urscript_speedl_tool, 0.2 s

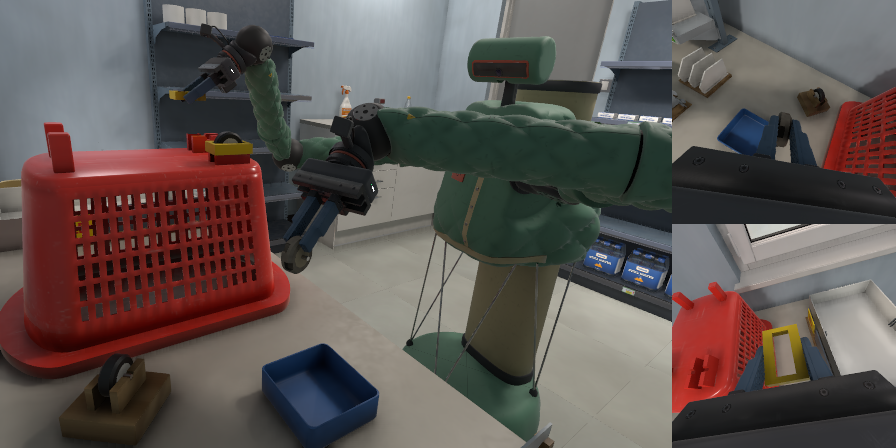R -338 49 962, -65 60 -47, -59 0 81, 45. L -34 197 501, -44 63 -64, -83 0 56, 17. Base. Camera 411, 2 33 94, 100 -7 0

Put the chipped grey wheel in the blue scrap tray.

speedl(in_tool([0.000, 0.000, 0.000, 0.00, 0.00, 0.00]), a=5) # right
rq_move(173) # right
speedl(in_tool([-0.078, -0.168, 0.147, 0.13, -0.01, -0.12]), a=5) # left
rq_move(255) # left
set_base([0.000, 0.000, 0.00])
